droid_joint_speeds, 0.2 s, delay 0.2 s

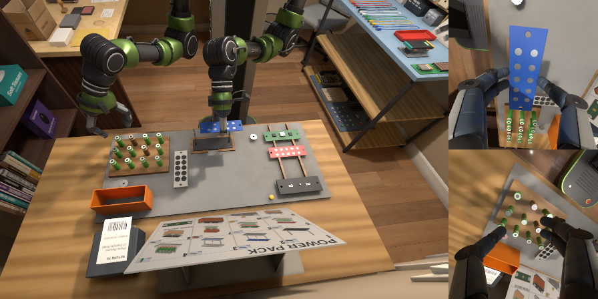R joints 33 3 114 -13 -80 -162, 445 -483 164, 0 0 -100, -60 80 0, 56, tips 0 -37 145, 12 36 147, -12 36 147. L joints -50 15 96 -29 -84 -135, 452 -136 146, -2 0 -100, 100 0 -2, 44, tips 0 31 145, 12 -30 147, -12 -30 147. Torso joints 693. Base. Camera 900 -199 688, -54 9 -84, 12 99 3

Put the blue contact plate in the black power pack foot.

[0.00, 0.00, 0.00, 0.00, 0.00, 0.00, 0.55, 0.000, 0.000, 0.000, 0.000, 0.000, 0.000, 0.000, 0.000, 0.000, -0.01, 0.00, -0.02, -0.01, 0.01, 0.02, 0.77, 0.000, 0.000, 0.000, 0.000, 0.000, 0.000, 0.000, 0.000, 0.000, 0.000, 0.000, 0.000, 0.00]
